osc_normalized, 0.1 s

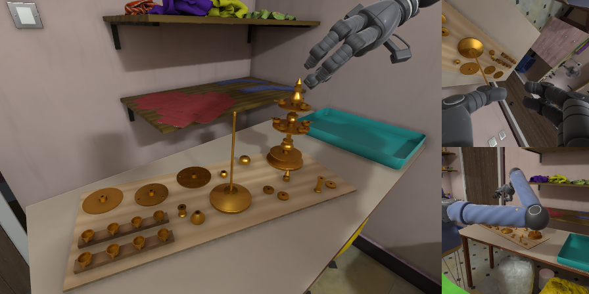R 547 -243 393, 23 77 -60, -57 60 56, 28, tips 0 -27 159, 15 24 160, -15 24 160. Camera 282 136 478, 73 -48 -49, -55 -84 2

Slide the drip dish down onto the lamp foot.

[-0.003, 0.043, 0.000, -0.027, -0.003, 0.018, 0.63, 0.000, 0.000, 0.000, 0.000, 0.000, 0.000, 0.000, 0.000, 0.000]
